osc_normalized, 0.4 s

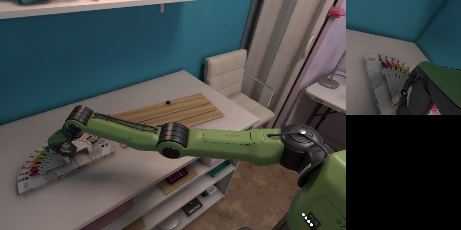R 724 -489 61, 1 -1 -100, 83 -56 1, 4, tips 17 33 106, 18 60 108, 6 44 66, -10 41 59. Base. Camera 517 68 659, -26 -73 -64, -95 30 4

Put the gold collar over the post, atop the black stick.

[0.000, -0.001, -0.005, 0.000, 0.000, 0.000, 0.95, 0.000, 0.000, 0.000, 0.001, 0.010, 0.004, 0.000, 0.000, 0.000, 0.000, 0.000, 0.000, 0.000, 0.000, 0.000]
